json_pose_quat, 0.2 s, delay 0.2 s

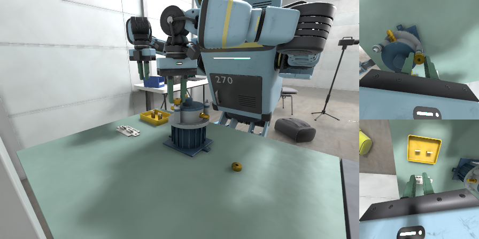R 429 -297 221, -1 0 -100, -30 95 0, 18. L 538 0 186, 1 0 -100, 85 -52 1, 28. Base. Camera 915 335 311, -71 -61 -36, -65 76 -1
{"right": {"position": [0.429, -0.297, 0.221], "rotation": [0.003, 0.152, -0.988, 0.000], "gripper": 0.018}, "left": {"position": [0.538, 0.000, 0.186], "rotation": [0.003, 0.872, 0.490, 0.002], "gripper": 0.028}, "base": [0.000, 0.000, 0.000]}

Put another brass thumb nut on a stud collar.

{"left": {"position": [0.537, 0.000, 0.181], "rotation": [0.003, 0.785, 0.619, 0.002], "gripper": 0.022}}
